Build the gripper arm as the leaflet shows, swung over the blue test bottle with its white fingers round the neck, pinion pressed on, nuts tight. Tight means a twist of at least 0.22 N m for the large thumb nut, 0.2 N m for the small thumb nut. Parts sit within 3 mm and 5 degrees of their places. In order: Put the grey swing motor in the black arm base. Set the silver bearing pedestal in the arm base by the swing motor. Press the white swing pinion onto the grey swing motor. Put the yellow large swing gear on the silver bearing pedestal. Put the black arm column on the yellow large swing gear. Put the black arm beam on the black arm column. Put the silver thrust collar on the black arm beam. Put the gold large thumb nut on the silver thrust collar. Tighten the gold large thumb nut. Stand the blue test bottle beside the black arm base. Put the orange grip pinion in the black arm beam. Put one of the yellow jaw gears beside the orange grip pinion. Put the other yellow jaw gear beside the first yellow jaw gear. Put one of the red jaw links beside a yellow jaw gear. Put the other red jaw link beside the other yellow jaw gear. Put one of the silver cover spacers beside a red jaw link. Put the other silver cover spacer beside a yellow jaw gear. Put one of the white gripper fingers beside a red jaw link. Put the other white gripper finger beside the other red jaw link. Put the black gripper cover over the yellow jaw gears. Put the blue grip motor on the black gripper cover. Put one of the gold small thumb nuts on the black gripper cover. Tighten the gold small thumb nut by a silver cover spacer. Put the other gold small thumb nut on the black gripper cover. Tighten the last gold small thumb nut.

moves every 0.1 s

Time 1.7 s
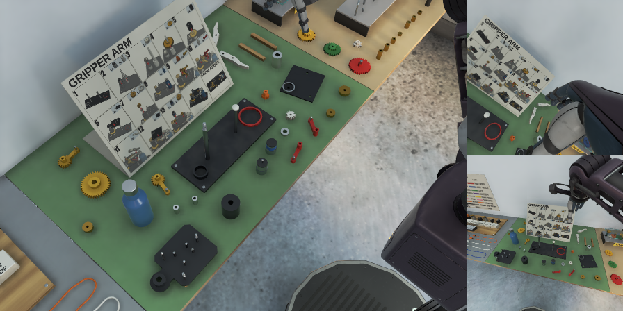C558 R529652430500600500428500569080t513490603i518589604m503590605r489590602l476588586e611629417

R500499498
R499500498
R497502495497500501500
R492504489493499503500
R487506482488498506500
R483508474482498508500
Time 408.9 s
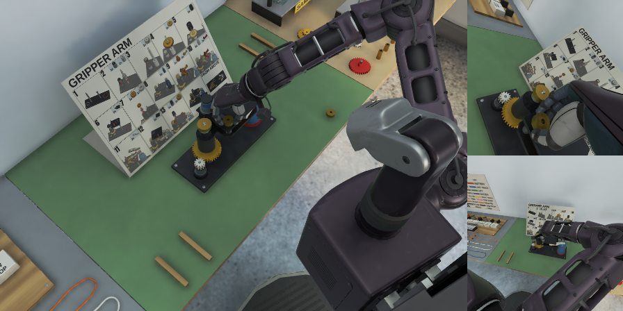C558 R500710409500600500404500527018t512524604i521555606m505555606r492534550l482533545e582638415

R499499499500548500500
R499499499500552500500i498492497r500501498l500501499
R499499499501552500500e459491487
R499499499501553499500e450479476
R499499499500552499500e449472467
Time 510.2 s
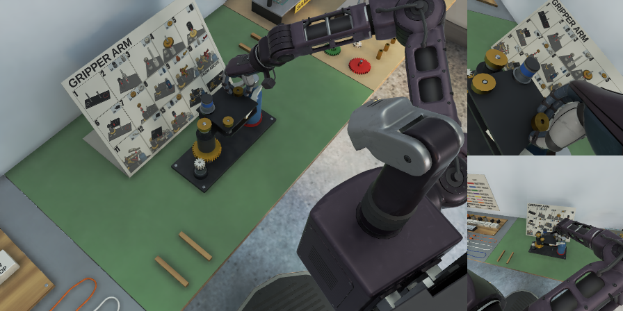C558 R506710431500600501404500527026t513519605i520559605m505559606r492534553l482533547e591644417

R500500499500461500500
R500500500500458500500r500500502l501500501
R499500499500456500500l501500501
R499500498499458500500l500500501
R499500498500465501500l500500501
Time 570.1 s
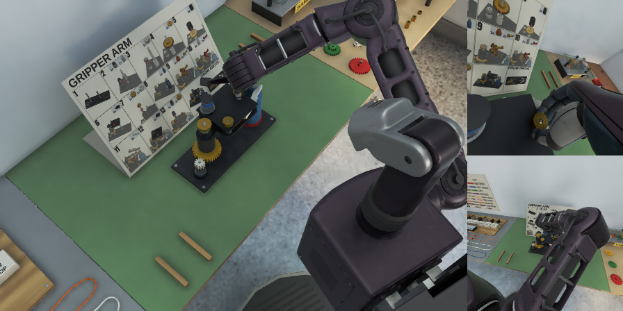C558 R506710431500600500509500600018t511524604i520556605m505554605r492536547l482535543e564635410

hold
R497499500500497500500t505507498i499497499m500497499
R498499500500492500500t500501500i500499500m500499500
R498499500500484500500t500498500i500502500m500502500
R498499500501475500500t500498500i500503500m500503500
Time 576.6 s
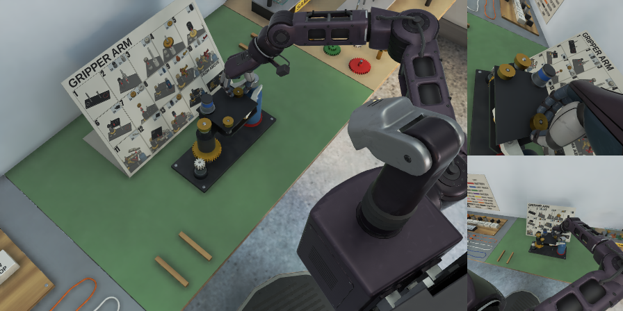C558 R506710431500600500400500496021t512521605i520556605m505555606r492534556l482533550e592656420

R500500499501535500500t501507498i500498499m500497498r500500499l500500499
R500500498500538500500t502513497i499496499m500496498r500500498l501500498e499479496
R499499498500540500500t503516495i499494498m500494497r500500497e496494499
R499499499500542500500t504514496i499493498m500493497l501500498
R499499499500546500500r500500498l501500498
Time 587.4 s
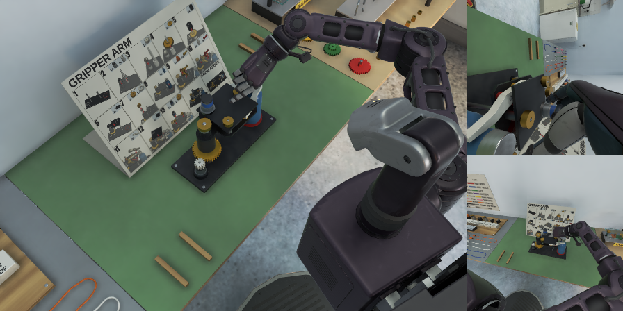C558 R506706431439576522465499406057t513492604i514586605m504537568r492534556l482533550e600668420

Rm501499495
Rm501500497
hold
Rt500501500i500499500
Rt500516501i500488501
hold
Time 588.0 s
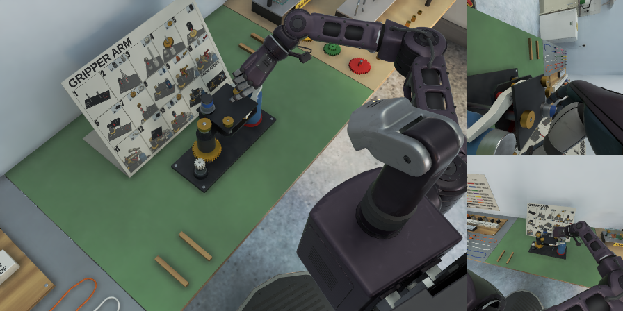C558 R506706431439576522465499406048t513498604i513581605m505537563r492534556l482533550e600668420

Rt500514500i500486500
Rt500512500i500487500
Rt500507500i500487500
Rt500508500i500494500
Rt500504500i500495500
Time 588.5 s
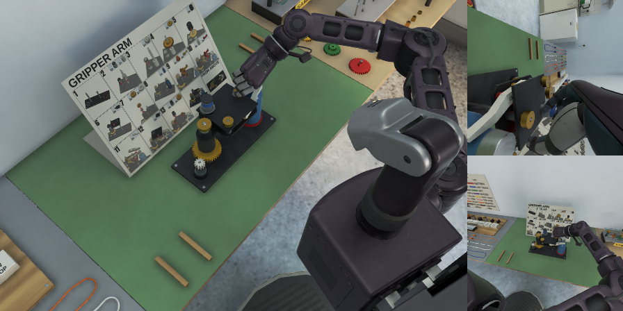C558 R506706431439576522465499406024t513514604i513564605m505537563r492534556l482533550e600668420

hold
Rt500499500i500499500
Rt500505499i500495499m500500499r500500499
Rt500499500i500501500m499500500r499500500
Rt500505500i500496500m500500499r500500499
Rt500499500i500501500m500500501r499500500
Ri500501500r500500501
Rt500499500r500500501
hold
Rm500500499
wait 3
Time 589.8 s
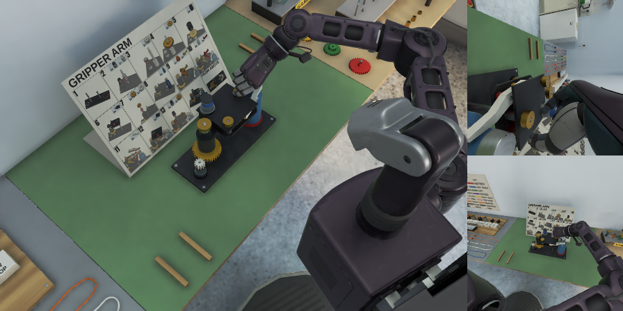C558 R506706431439576522465499406020t513517604i513562605m505537562r492534556l482533550e600668420

R500501498
R500505498
R500508499
R499508499
R499507499
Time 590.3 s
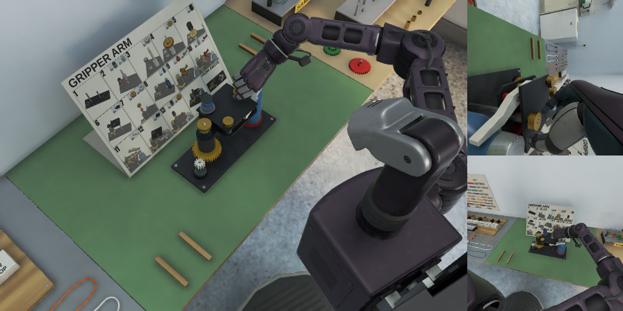C558 R506709431439576522465499406020t513517604i513562605m505537562r492534556l482533550e600669419

R500507499
R500506498
hold
hold
Rt500501500
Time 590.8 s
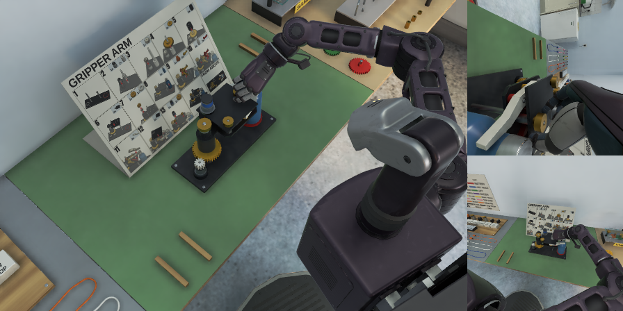C558 R506711431439576522465499406020t513517604i513562605m505537562r492534556l482533550e600671419

R499499498501506500500t500503500i500498500r500500499
R499499498500511500500t500508499i500493499m500500498r500500498l500500499
R500498498500508500500t500502500i500498500m500500501r500500499l501500500
R500499498500503500500t500498500i500501500m500500501l500500501
Ri500503501r500500501
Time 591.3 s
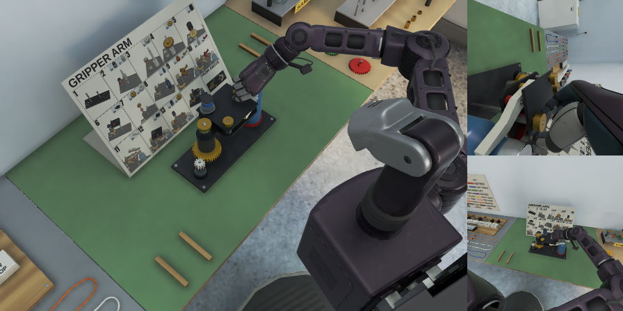C558 R506711431442576529455500411016t513519604i513560605m505536562r492534555l482533550e602669419

hold
Rt500504500i500496500
hold
Ri500495500
Rt500503500i499500500
Rt500504499i500494499l501500499
Rt502518494i503480493m500500498r500500498l501500498
Rt503530487i505469486m500500497
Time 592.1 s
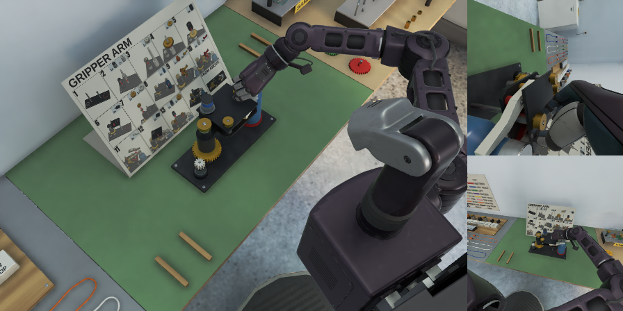C558 R506711431442576529455500411010t513524604i513556605m505537561r492534555l482533549e602670419

Rt504534484i506466482r500500497l500500498
Ri505466482m500500497l500500498
R500499499500501500500t505534483m500500497r500500498
R500499499501507500500r500500498l501500498
R499500499501513499500m500500497r500500498
R499499498500516499500
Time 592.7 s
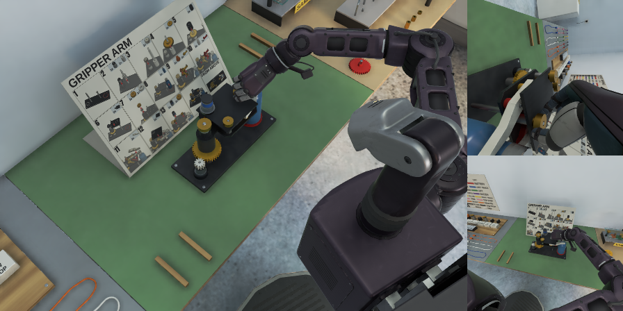C558 R507711431446577536445500417009t512524604i514555605m505537556r492534551l483533546e603668419

R498499499500516500500m500500498r500500498l500500498
R498500500500510501500m500500498r500500498e503486499
hold
R500500499501501500500
Rt506534483m500501499r500501499l500501499
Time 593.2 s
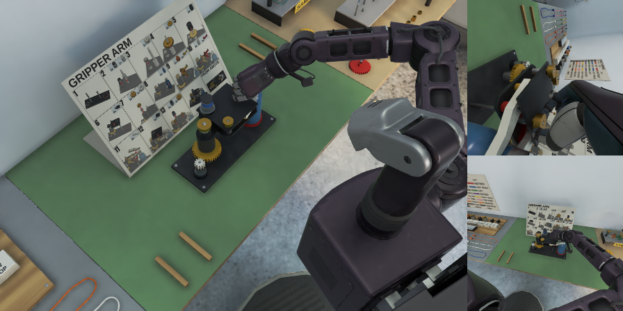C558 R506711431450576542435500424009t512524604i514555605m505537554r492533549l482533544e605663419

hold
R500499500500501499500
R499500500500507499500
R499500499500512500500r499501499l500501499
R499499499500509501500
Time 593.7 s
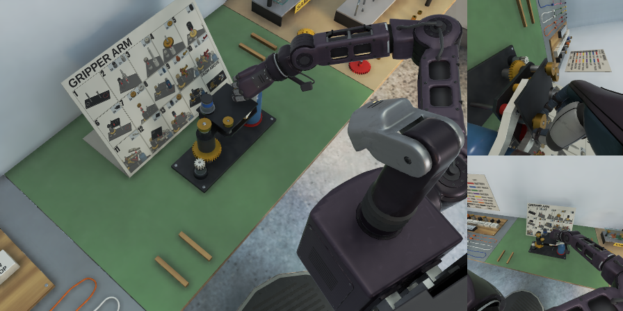C558 R506711431455576547428500431009t511524604i514555605m505538553r492535548l482535543e604659418

R499499500500504500500
Rt508535482i505468483r500501499
hold
R500500500501501500500
R500500500501505500500
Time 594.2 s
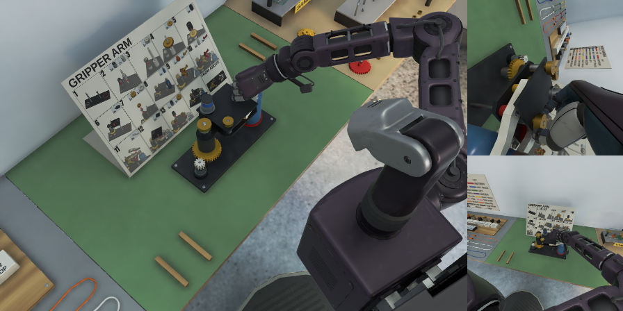C558 R506711431456576548426500433009t511524604i514555604m505538553r492536547l482535543e604657418

R499499500500507500500e497488499
R499499500500505500500
hold
Rt510535482i506469484
hold
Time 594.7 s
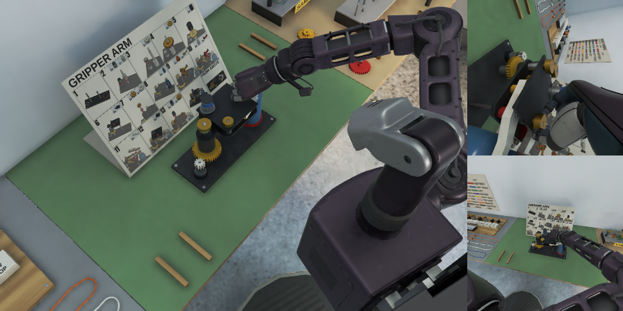C558 R506711431459576550422499437009t511524604i513555604m505538553r492536547l482535543e603654418

R500499500500502499500
R500499500500505499500e499499500
R499499500501507500500
R500499500501506500500e500499500
R500499500500503500500
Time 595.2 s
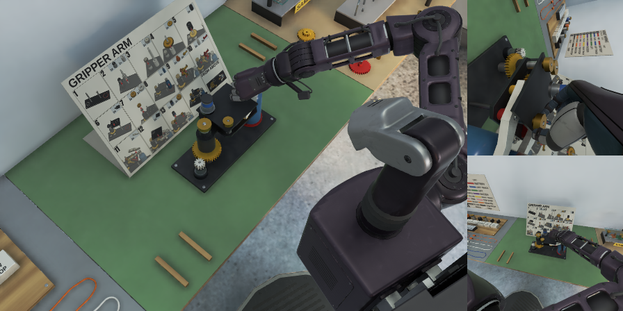C558 R506711431463576553418500443009t511524604i513555604m505538553r492536547l482535543e602653418

hold
hold
R500500499500504500500
R500499499500508500500
hold
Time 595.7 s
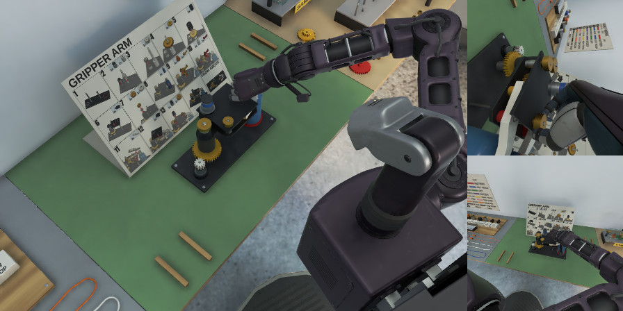C558 R506711431466576555414499448009t511524604i513555604m505538553r492536547l482535543e603655418

R500499500501503500500
R500499500t511535481
hold
R500499500500501500500
R500499499500504499500
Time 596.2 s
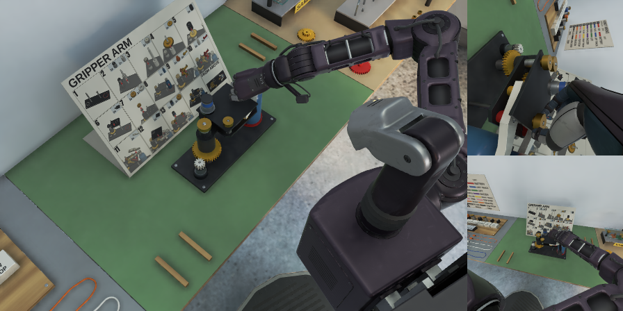C558 R506711431467576556414500450009t512524604i513555604m505538553r492536547l482535543e603656418

R500499499500507500500
R500499499500506500500
hold
hold
R500500499500505500500
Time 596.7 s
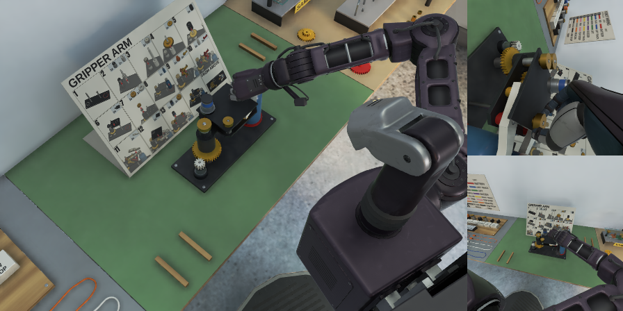C558 R506711431471576558411500455009t512524604i513555604m505538553r492536547l482535543e603658419

R499500499500508500500
R500499499500506500500
Ri506469485
hold
hold
R500500499500505500500
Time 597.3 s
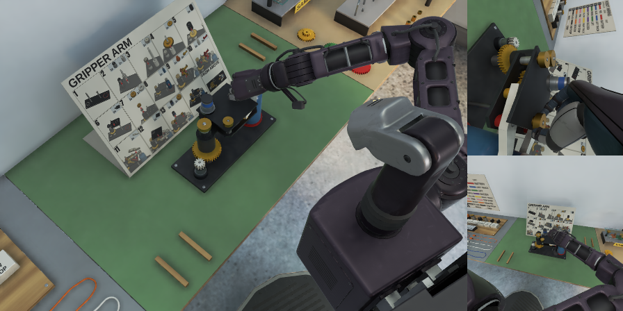C558 R506711431474576559408499461009t512524604i514555605m505538553r492536547l482535543e602660419

R499500499500508500500
R499500499500507499500
hold
R500500499501501500500
hold
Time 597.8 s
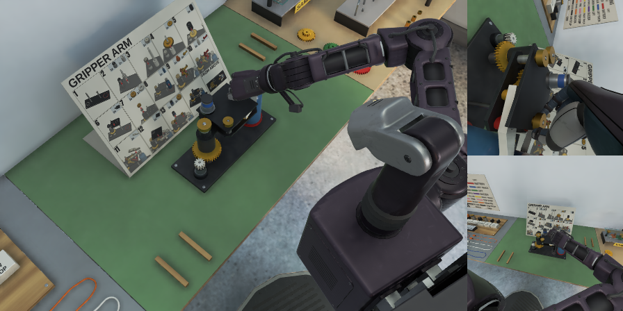C558 R506711431479576561405500468009t512524604i514555605m505538553r492536547l482535543e601662419

hold
R500500499500505499500
R499499499500508500500
R499499499500507500500
hold
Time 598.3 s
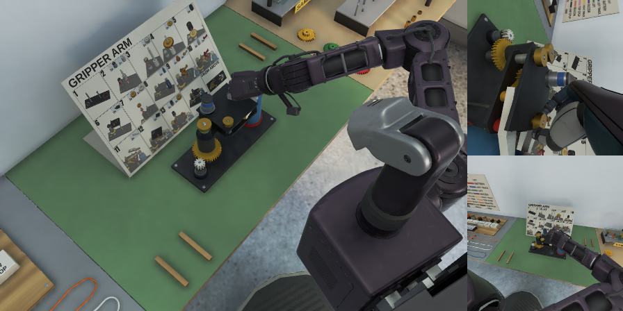C558 R506711431483576562403499474009t512524604i514555605m505538553r492536547l482535543e600663419

Rt511535481
hold
hold
R500500499500504500500
R500499499500506500500
R500499499500505500500
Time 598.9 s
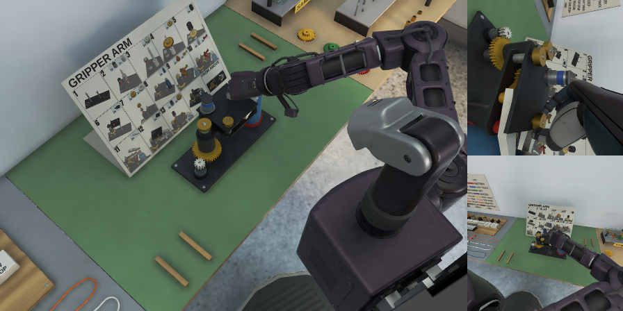C558 R506711431486577563402499479009t512524604i514555605m505538553r492536547l482535543e599664420

hold
Rt512536481
hold
Rt510528488i503476490
Rt503510497i500491498
Rt500499500i500501500
Rt500497500i500503500
Rt500495500i500504500
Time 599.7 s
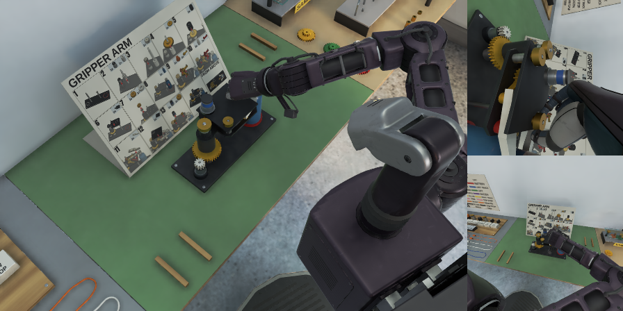C558 R506711431486577563402499480013t512522604i514558605m505538553r492536547l482535543e599664420

Rt500493500i499505500m500499504r500500503l500499503
Rt501496500i499506500m500499506r500499503
Ri499502500m500499506r500498506l501498505
Ri500499500m500500505r500500504l500500503
Ri500497500r500500503
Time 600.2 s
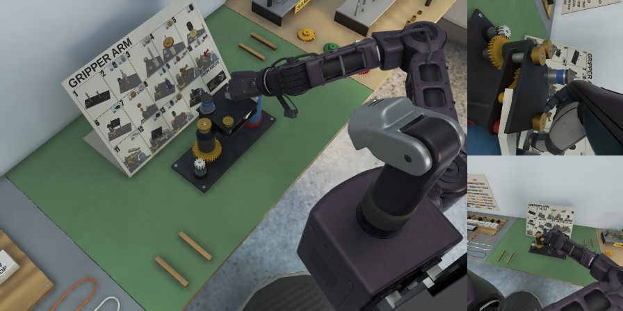C558 R506711431487577563402499480019t513517604i513562605m505536560r492535553l482534547e599664420

Rm500500502r500500502l500500501
Rt500501500l500500501
Rm500500501r500500502
R499498498t500493500i500507500l500500501
R499490498500501499500t500486500i500515500r500500501
R500481499499502499500e499482499
R502478500494506499500e498480498
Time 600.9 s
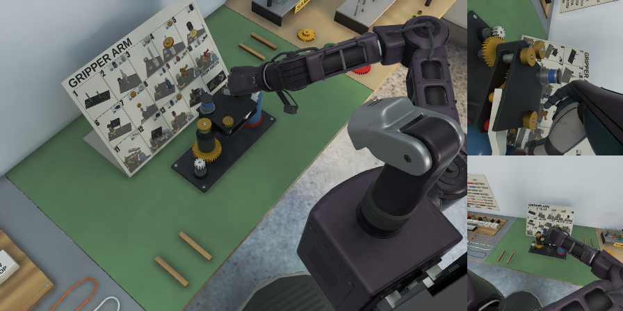C558 R506706431489578562402500483037t513505604i513574605m505536562r492534555l482534549e598660420

R503479500490510499500l501499501
R504480500486514499500
R505480501484517499500
R506481501482519500500
R506481501482519502500
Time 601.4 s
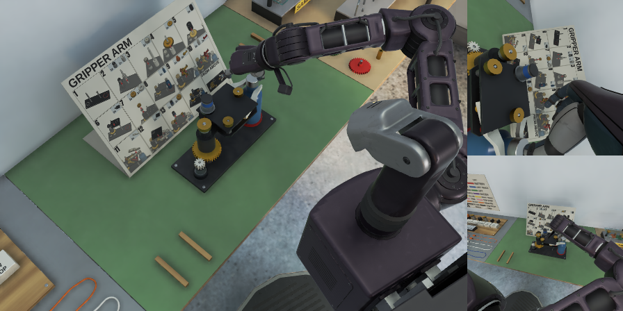C558 R510696431504592538401499512040t513503604i513576605m505536562r492534555l482533550e597653419

R507482502482519503500
R508482502482519504500
R509482502483518505500
R509482502485517505500
R508483501488514505500
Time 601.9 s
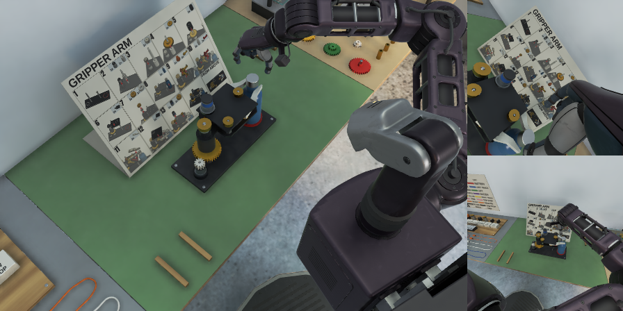C558 R514687432503600507410500544040t513503604i513576605m505536562r492534555l482533550e601650418

R507485500491511504500
R504491500495506503500e507494498
Re503496499
hold
hold
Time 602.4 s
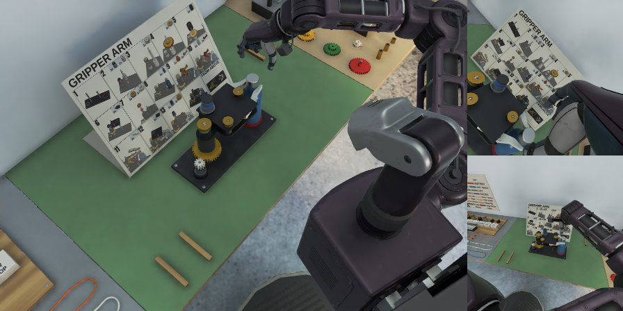C558 R516684432499600500414499551040t513503604i513576605m505536562r492534555l482533550e603648417

hold
R500499498
hold
hold
hold
hold
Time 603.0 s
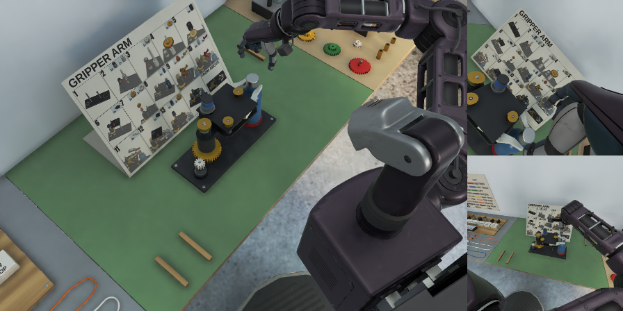C558 R516684431499600500414499550040t513503604i513576605m505536562r492534555l482533550e603648417

hold
hold
hold
hold
hold
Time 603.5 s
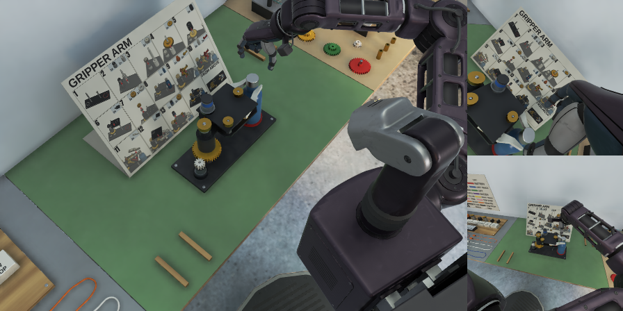C558 R516684431499600500414499550040t513503604i513576605m505536562r492534555l482533550e603648417

done
